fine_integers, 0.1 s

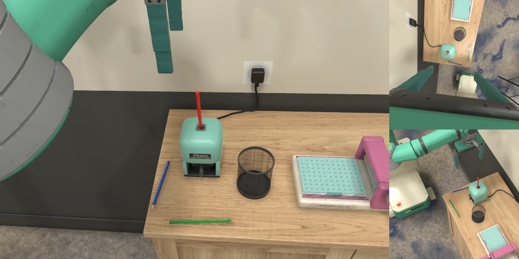R 531 363 1184, 0 0 -100, 0 -100 0, 128. Camera 636 -167 1495, -10 71 -70, 99 9 -5
53086,36312,118364,-31416,7,1,12800

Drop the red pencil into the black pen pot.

53086,36312,118364,-31416,7,1,8800
